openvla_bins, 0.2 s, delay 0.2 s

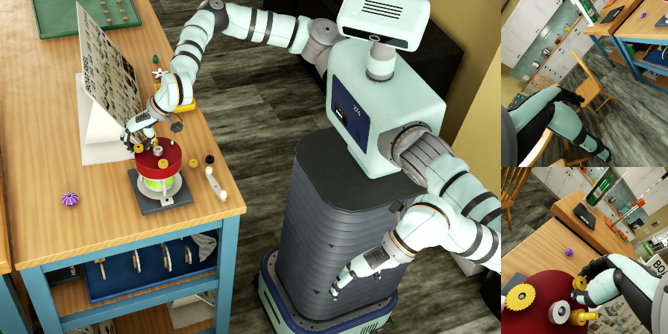R -281 -52 1440, -7 68 73, -99 2 -11, 22, tips 15 25 104, 20 60 105, 5 59 105. L 206 228 1099, -8 68 73, 92 -24 32, 81, tips 13 10 103, 18 -89 104, 3 -90 105. Base. Camera 1188, 8 -68 -73

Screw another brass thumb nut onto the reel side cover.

128 127 129 135 66 61 68 128 128 128 128 128 128 128 128 128 128 128 128 128 128 128 255 128 128 128 128 128 128 128 128 128 128 128 128
